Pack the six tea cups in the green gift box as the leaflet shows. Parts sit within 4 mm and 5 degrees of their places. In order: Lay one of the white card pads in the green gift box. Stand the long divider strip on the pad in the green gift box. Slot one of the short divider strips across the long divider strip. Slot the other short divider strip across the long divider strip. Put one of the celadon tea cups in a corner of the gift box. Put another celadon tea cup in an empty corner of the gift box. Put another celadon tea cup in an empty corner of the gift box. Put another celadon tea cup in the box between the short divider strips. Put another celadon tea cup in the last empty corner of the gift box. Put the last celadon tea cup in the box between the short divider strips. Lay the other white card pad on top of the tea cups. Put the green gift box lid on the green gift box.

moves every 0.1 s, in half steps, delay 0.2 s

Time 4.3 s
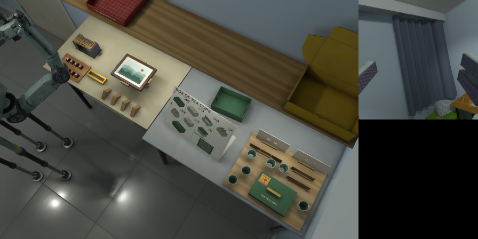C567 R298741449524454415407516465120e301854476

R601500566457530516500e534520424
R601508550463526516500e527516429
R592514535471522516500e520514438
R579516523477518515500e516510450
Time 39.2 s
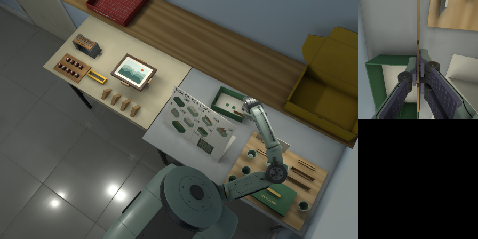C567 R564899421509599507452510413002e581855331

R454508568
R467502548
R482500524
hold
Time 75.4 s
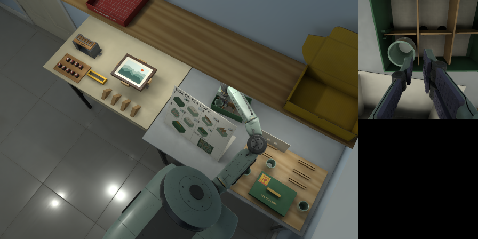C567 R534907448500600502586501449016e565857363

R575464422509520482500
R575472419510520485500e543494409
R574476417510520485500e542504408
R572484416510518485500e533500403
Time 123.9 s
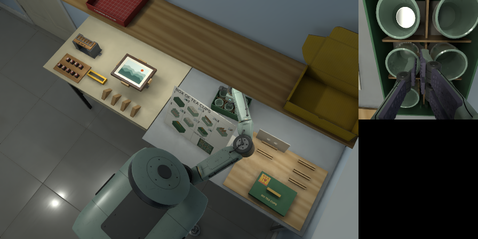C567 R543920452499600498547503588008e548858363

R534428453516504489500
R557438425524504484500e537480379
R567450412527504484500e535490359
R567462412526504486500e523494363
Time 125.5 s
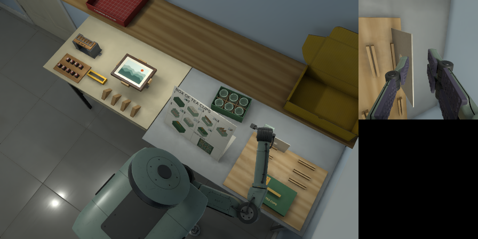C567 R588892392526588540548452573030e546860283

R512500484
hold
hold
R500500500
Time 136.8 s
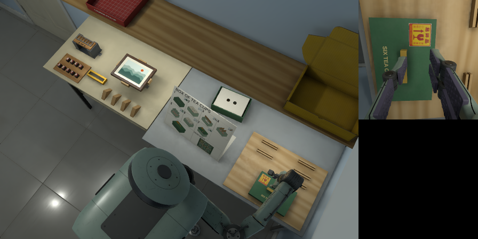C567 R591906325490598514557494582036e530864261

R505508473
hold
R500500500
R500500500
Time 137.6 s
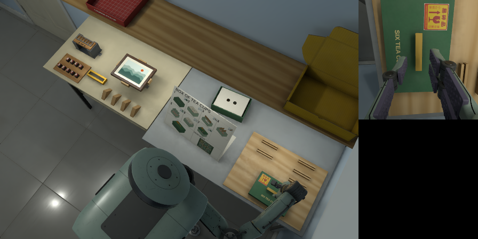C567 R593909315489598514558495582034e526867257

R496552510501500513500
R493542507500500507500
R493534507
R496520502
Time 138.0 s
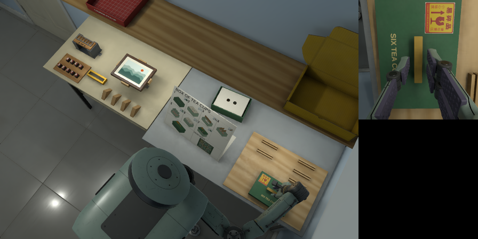C567 R593919317480597515558500581028e530872259

R498508499502500501500
hold
R500500500500500500482
hold
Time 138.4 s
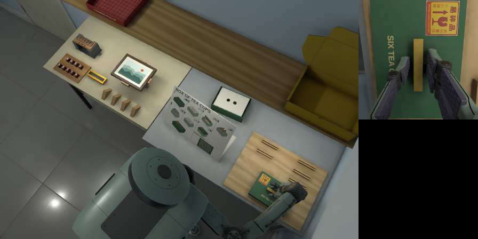C567 R592923317479597515558500582028e530875259

hold
hold
hold
hold
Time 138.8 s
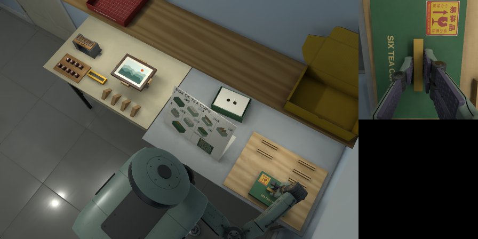C567 R592923317479597515558500582013e530875259

R500496500
R500480500
R498464506
R489458536500498500500e512472515
R479464570499496502500e522472526
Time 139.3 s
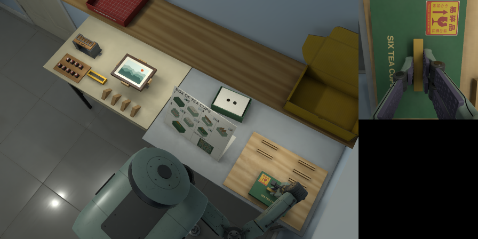C567 R592922317479597515558500582013e530874259

R472472596499494502500e529480533
R471480605502494501500e533488538
R471484605502496501500e534490540
R472484608502496501500e537490547
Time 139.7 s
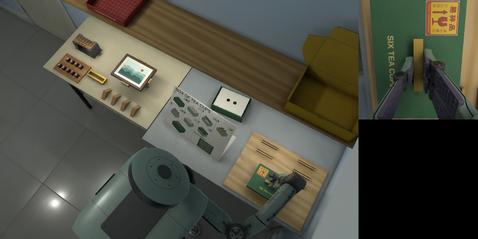C567 R589914329478597514556501583013e534869264

R473482610500494500500e538486552
R475482607e537486557
R476478608501496498500e538484564
R477476606502496501500e535484567
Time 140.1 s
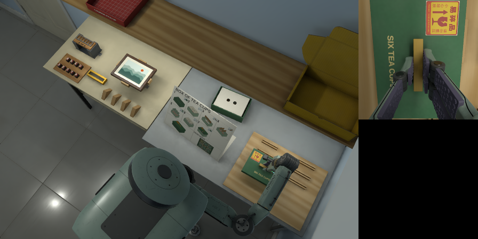C567 R583911351477597513553501585013e541867273

R480472606502496501500e534480574
R481472604500496500500
R479470608
R479470605501498498500
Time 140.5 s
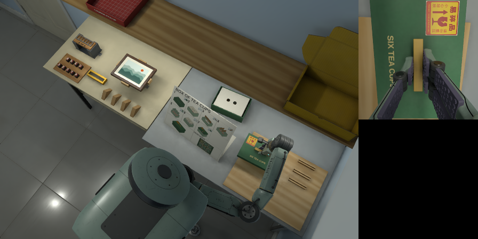C567 R579906373477596513551501586013e549863288

R475470603e517478582
R472474601503498499500e512478581
R462480601e510482582
R451488597500498500500e506488577
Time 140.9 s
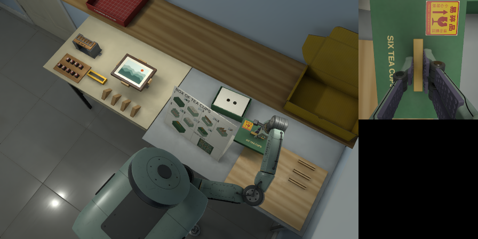C567 R574900395477597512549501587013e554859306

R441500586e503494566
R438508572e501498550
R446516551e502504534
R460516529e501504517
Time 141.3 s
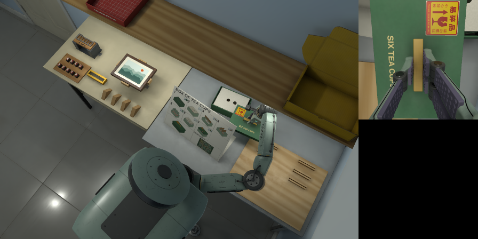C567 R565898414477597512548501588013e556856322

R477510514
hold
hold
hold
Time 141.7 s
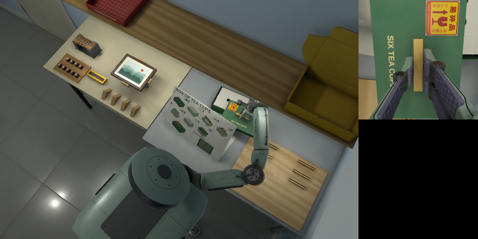C567 R556900422477597512548501588013e556856327

hold
hold
R491500530499498502500
R482502562498498503500
R474502585497500505500
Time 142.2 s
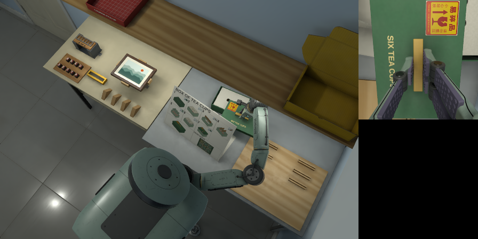C567 R556900422477597512548500588013e556856327

R475502588498502506500e487502591
R474500590498500506500e481502594
R475502591500500504500e475504595
R476502582500500504500e473506587
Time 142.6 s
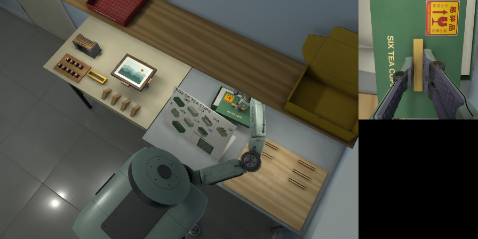C567 R551901439472596510547505588013e554858343

R482504562
R489510536499500502500
R494520513
R496520500
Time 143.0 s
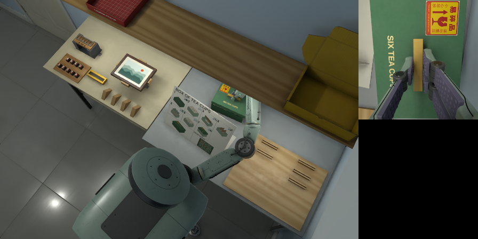C567 R546901454470595509547507588013e549859360

R493512496
R493510496502500497500
R494516498503500495500
R496520500502500497500
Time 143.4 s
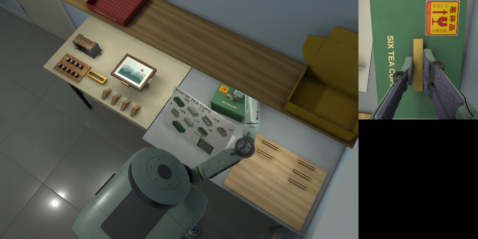C567 R545905455470595508547507588013e549861362

R498520499502500497500
R498512499
hold
hold
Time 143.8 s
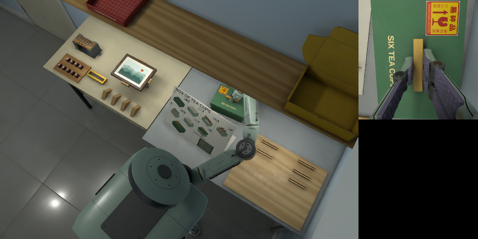C567 R545909454473596510547504588013e550861359

hold
R500512500502500497500
R498524499504500493500
R500522500504500493500
hold
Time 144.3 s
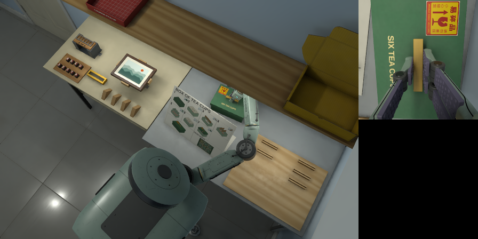C567 R545909454474596511547503588013e551862359

hold
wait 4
R501502498
hold
hold
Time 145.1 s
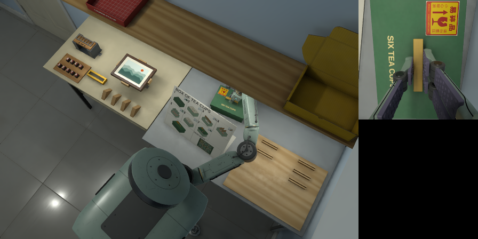C567 R544912454477596512548500588013e551863357

hold
R500502500500500500515
hold
hold
hold
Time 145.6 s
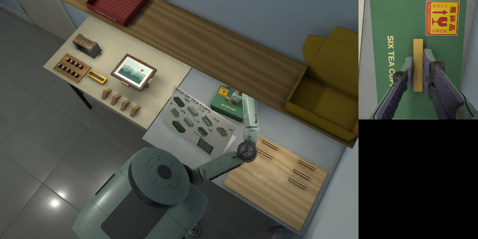C567 R545912454477596513548500588015e552863357

hold
hold
R500484500500500500540e497486505
R502454501500500500540e491470506
R500424500500500500540
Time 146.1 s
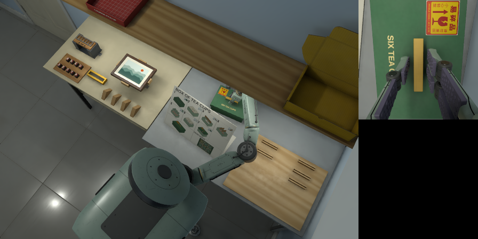C567 R545912454477597513548500588028e552863357

R499408502500500500540
R500412500500500500540
R500432500500500500540
R500460500500500500540
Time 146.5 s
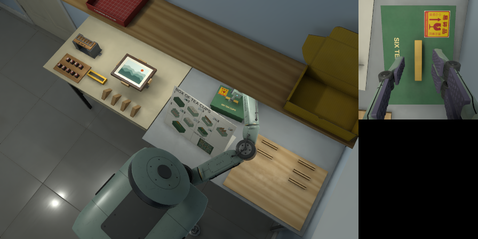C567 R545899454477597513548500588048e549856358

R500480500500498500534
R500498500e496490502
Re497492501
hold
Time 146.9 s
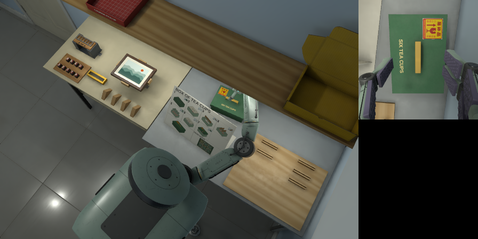C567 R545889454477597513547500588084e547852360

hold
hold
hold
hold
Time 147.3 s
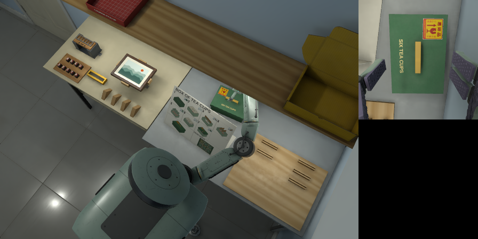C567 R545889454477597512547500588100e547851360

hold
hold
hold
hold
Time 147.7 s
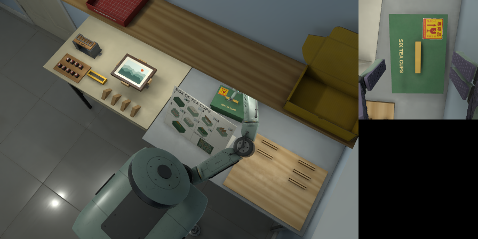C567 R545889454477597512547500588100e547851359

hold
hold
hold
hold
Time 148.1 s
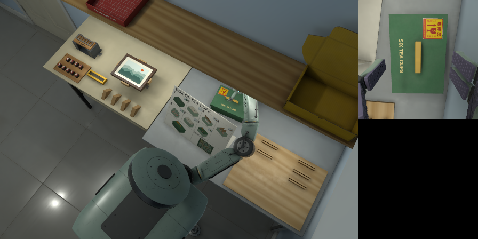C567 R545889454477597512547500588100e547851359

done
